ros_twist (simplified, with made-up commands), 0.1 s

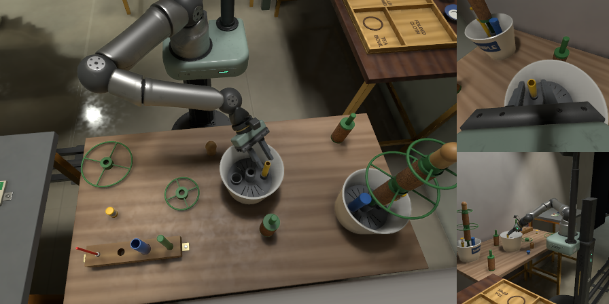R 524 212 168, 63 46 -63, 59 -81 0, 33. Camera 891 48 980, -45 6 -89, 10 99 1

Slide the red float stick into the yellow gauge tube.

twist: {linear: {x: 0.007, y: -0.175, z: 0.096}, angular: {x: 0.00, y: -0.01, z: -0.34}}
gripper: {position: 0.033}
